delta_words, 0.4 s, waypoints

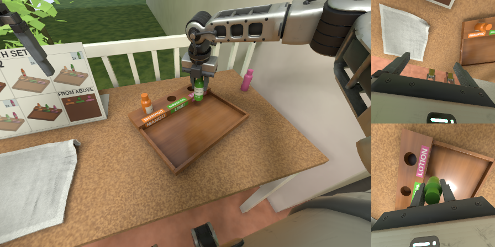R 54 321 488, 8 98 18, 93 -1 -36, 36. L -318 134 244, 0 100 0, 95 0 32, 110. Base. Head -19 48. Camera 435, 0 74 67, 100 0 0

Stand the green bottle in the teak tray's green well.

R left 95 up 5 away 20 tipaway 1 ccw 10 close 2 L right 0 B500500500 E501499
